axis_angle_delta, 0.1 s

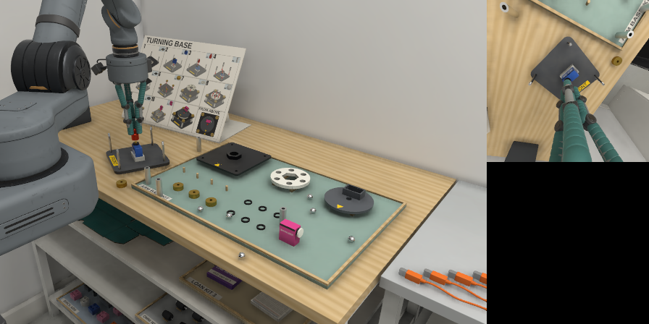R 476 276 893, 0 -1 -100, -40 -91 1, 10. Camera -171 -648 1319, 69 58 -43, 64 -77 1

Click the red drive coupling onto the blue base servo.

position: 0.0 0.0 0.0; rotation: -0.80 -0.60 -0.03 0.3; gripper: 0.0
